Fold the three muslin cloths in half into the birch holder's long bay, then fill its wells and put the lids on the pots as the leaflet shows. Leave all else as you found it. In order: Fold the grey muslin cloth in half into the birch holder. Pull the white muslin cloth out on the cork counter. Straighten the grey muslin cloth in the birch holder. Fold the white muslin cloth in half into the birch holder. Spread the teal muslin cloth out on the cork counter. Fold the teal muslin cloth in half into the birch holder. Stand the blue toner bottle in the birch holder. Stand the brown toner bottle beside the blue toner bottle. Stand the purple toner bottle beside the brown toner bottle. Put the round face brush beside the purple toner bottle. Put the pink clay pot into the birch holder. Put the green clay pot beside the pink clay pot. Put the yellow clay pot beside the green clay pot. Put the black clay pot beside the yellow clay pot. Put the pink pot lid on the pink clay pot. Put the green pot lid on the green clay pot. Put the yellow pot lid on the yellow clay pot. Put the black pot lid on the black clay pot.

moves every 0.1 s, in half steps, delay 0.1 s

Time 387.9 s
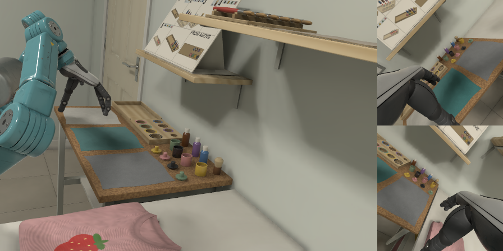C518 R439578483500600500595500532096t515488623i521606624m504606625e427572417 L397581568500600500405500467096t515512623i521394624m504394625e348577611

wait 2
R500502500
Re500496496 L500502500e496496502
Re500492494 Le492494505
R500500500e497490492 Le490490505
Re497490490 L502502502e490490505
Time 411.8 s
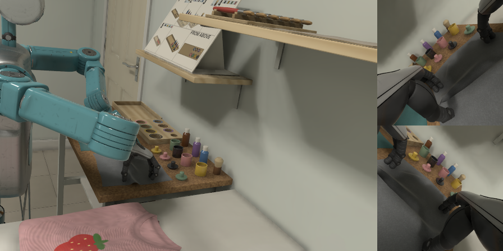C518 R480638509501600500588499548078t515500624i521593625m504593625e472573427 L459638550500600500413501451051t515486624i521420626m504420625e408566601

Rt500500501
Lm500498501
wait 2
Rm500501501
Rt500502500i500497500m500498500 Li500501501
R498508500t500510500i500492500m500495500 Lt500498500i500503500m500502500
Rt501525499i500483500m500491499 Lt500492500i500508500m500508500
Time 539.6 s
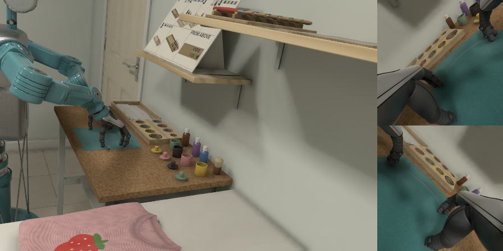C518 R445638570501600500587499549061t515510625i521582626m504590625e398568493 L422639613501600500412501452071t515494624i522413625m504403625e369587667

Rt501515499i500491499m500493500 Lt501491500i499506500m500505501
R502506500t501515498i500491499m500492500 Lt501484500i499510500m500507501
Rt501510498m500492499 Lt501482499i499511499m500507500
Rt500505499m500492500 Lt501484499i500510499m500508500
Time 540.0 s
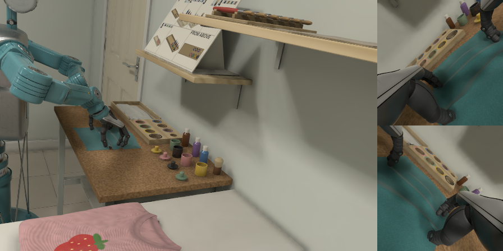C518 R445638570501600500587499549038t516525623i521572625m505583625e398568493 L422638613501600500412501452059t515487624i521420625m504405625e369587667

R498508498m500493500 Lt501485498i500508499m500510500
Rt500498501 Li500506500m500510500
R498508498t500497501 Lt500495499i500503500
Lt500501500m500509500
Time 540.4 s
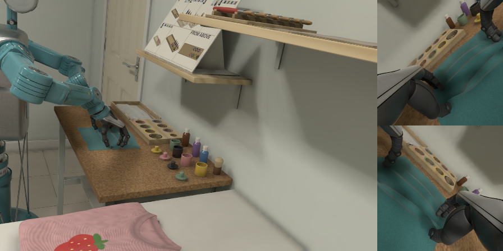C518 R445638570501600500587499549036t516525623i521571625m504580625e398568493 L423639613501600500412501452040t516473623i521428625m504409625e369587667

Lt499503501
Lt499504501i500499500
Rt500497501i500501501 Lt499504501
hold
L496510498t499505501
Ri500499500m500497500 Li500499501
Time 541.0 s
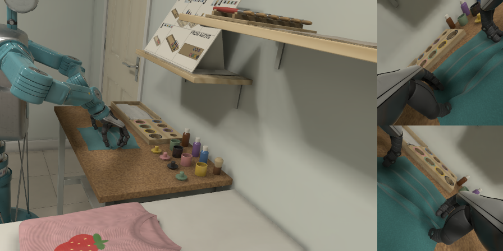C518 R445638570501600500587499549035t516525624i521572625m504578625e398569493 L423639613501600500412501452039t516475623i521428625m504413625e369587667

Rm500497500
L496508498
Rt499497500
hold
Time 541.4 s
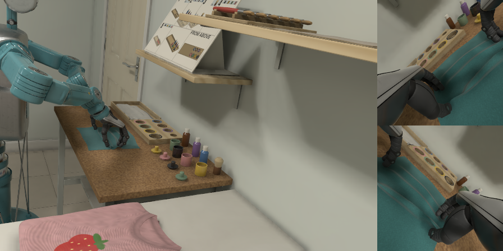C518 R445638570501600500587499549033t516525624i521572625m505575625e398569493 L422638613501600500412501452040t515476624i521427625m504416625e369587667

hold
Rt500502500i500496499m500498500 Lt500499500i500503499m500503500
Rt500507499i500493499m500496500 Lt500494499i500506499m500505500
Rt501513498i499489498m500494499 Lt501488497i500510498m500507499
R498506498t501513497 L498506498t501488497
Rt501510497i500493498m500492498 Lt501491498i500506499m500508500
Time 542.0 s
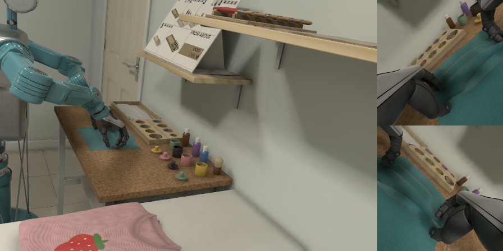C518 R445638570501600500587499549025t516530623i521565624m504575625e398569493 L423639613501600500412501452032t516472623i521433624m504417625e369587667

Rt500506498i500495499m500493499 L496506498t500495499i500504499m500508500
R498506498m500494499 Lt500496500
Rt500503500i500497500 Lt500497500i500503500m500507500
R498506498t500503500i500496499m500497500 Lt500497500i500503500m500507500
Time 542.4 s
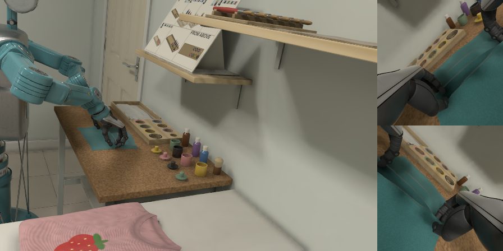C518 R445639570501600500587499549008t516540620i521559623m505566624e398569493 L423639613501600500412501452016t516462621i521439623m504422625e369587667

Rt500503500i500495499m500497500 Lt500497499i500503500m500508499
Rt500503500 Lt500497499i500503499m500508499
Rt500503499i500494499m500497500 Lt500497499m500508499
Rt500504499 Li500502500
